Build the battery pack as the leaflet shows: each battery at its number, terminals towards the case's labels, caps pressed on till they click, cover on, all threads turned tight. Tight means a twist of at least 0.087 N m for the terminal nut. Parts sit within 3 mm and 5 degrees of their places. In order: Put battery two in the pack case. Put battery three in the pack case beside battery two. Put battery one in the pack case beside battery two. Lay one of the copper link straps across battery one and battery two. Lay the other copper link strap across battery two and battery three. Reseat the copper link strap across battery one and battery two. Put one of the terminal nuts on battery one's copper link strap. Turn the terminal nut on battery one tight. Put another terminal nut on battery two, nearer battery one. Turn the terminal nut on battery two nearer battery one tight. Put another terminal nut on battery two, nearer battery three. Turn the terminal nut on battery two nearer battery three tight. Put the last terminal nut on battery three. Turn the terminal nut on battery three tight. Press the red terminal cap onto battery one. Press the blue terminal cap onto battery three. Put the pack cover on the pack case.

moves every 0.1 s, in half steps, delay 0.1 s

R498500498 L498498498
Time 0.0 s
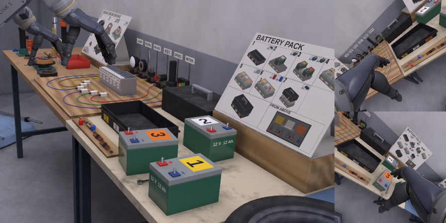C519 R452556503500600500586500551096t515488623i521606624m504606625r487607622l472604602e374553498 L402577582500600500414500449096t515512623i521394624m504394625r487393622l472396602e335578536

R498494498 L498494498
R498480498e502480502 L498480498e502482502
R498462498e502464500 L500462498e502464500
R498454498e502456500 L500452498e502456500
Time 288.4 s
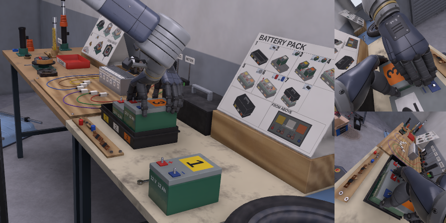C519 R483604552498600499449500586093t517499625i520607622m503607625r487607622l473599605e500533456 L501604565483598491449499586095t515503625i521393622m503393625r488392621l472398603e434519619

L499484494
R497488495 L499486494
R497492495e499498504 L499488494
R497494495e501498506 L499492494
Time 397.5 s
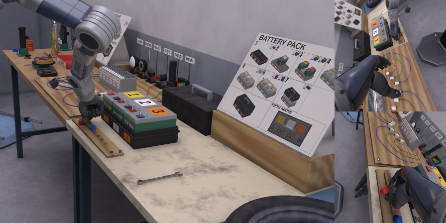C519 R435633585500600500511500599000t519535607i519556608m507544574r490540566l479539560e459536501 L401571657481597518430474566085t515503624i521403625m504403625r488402622l473406607e320532666

R503494496t499504498i501496498m500500497r500500497l501500497
R501488496m500500497r500500497l501501497
R498482498t499503499i500497499m500500497r500500497
R498478500t500502499m500500497
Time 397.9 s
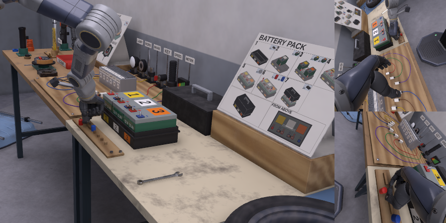C519 R436632584500600500511500599000t518535606i519556608m507544570r490540562l479540555e460535501 L401571657481597518430474566085t515503624i521403625m504403625r488402622l473406607e320532666

R498476500r500501499l500500499
R498478498
R498486498
hold
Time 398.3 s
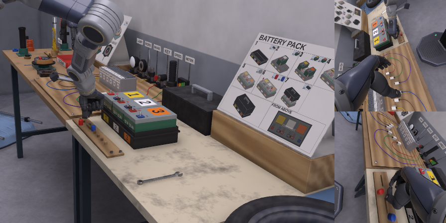C519 R435627585500600500511500599000t518535606i519556608m507544567r490541560l479540554e461531501 L401571657481597518430474566085t515503624i521403625m504403625r488402622l473406607e320532666

hold
hold
R498502502500490500500
R497502506500480500500
R497502508500468500500
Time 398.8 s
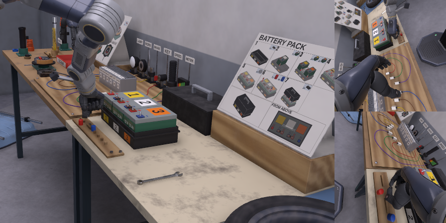C519 R435627585500600500508500600000t518535606i519556608m507544567r490541560l479540554e462530502 L401571657481597518430474566085t515503624i521403625m504403625r488402622l473406607e320532666

R496504510500460502500
R496504512500458500500
R494504511502458500500
R494504509500458500500
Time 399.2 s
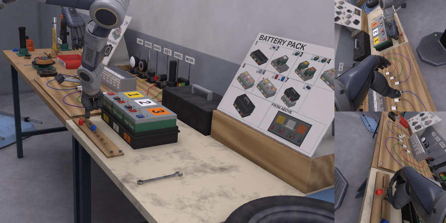C519 R435628587500600500481500598000t518535606i519556608m507544567r490541560l479540554e465520514 L401571657481597518430474566085t515503624i521403625m504403625r488402622l473406607e320532666

R496504510500460500500
R495504507500468502500
R495508503500480502500
R498512500500490500500
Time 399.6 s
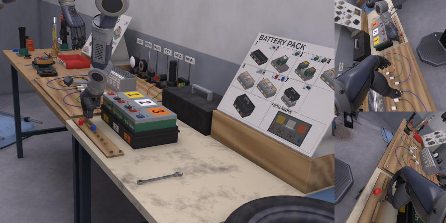C519 R434629590499600500453500588000t518535606i519556608m507544567r490541560l479540554e464514527 L401571657481597518430474566085t515503624i521403625m504403625r488402622l473406607e320532666

R498514498
R498514498
R498512498
R500506498
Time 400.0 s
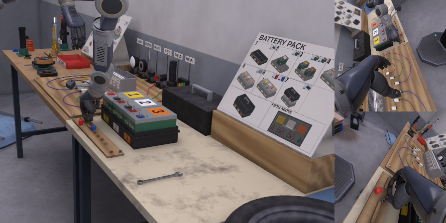C519 R433632590499600500449500586000t518535606i519556608m507544567r490541560l479540554e463517529 L401571657481597518430474566085t515503624i521403625m504403625r488402622l473406607e320532666

hold
hold
Rt500501500i500499500
Rt500499500i500499500
Rt500498500i500502500
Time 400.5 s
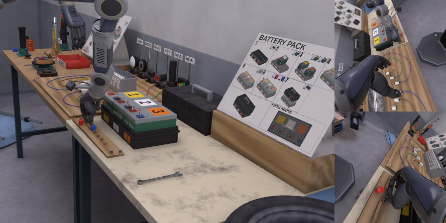C519 R434633590499600500449500586000t518535606i519556608m507544567r490541560l479540554e463517529 L401571657481597518430474566085t515503624i521403625m504403625r488402622l473406607e320532666

Rt500497501i500503500
Rt500496500i499505500
Rt500498500i499505500
Ri499504500
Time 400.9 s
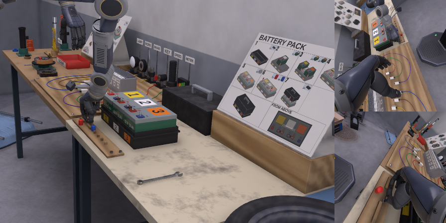C519 R434633590499600500449500586005t517531607i519558608m507544567r490541560l479540554e463517529 L401571657481597518430474566085t515503624i521403625m504403625r488402622l473406607e320532666

hold
hold
hold
R502500500502502498500
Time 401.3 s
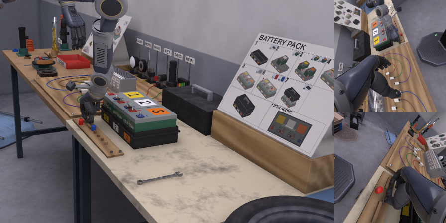C519 R434633590499600500449500586007t517531606i518562608m507544567r490541560l479540554e463517529 L401571657481597518430474566085t515503624i521403625m504403625r488402622l473406607e320532666

R506500501502504498500
R506502499500504500500
R504502499500504500500
hold
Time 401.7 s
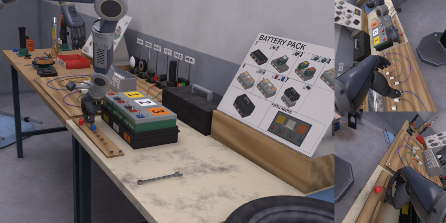C519 R435633590500600500452500588007t517531606i518562607m507544567r490541560l479540554e463518528 L401571657481597518430474566085t515503624i521403625m504403625r488402622l473406607e320532666

R500502498
hold
hold
hold
Rt500505500i500496501m500500507r500499506l500499505
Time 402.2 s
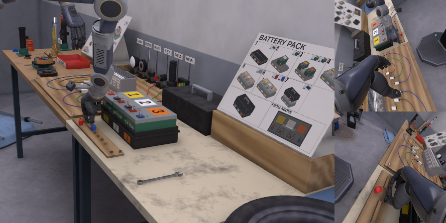C519 R435633590500600500452500588007t517531606i518562607m507544567r490541560l479540554e463518528 L401571657481597518430474566085t515503624i521403625m504403625r488402622l473406607e320532666

hold
hold
Rt500503500i501495500l500500502
Ri501495500
